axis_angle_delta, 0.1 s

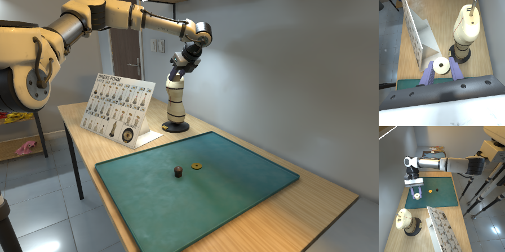R 769 265 293, -10 66 -74, 99 14 -1, 35. Base. Camera 280 -532 447, 54 76 -37, 82 -57 2

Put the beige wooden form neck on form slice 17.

position: 3.8 3.7 4.1; rotation: 0.30 -0.07 -0.95 3.7; gripper: 3.0
